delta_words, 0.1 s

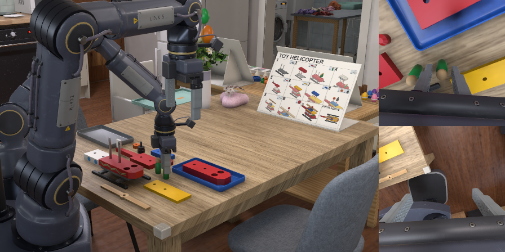R -16 336 1124, 0 100 0, 50 0 -87, 110. L -78 654 1505, 0 100 0, 27 0 -96, 34. Base. Camera 693, 0 32 95, 100 0 0

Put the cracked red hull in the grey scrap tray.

R right 0 L up 16 B500500500
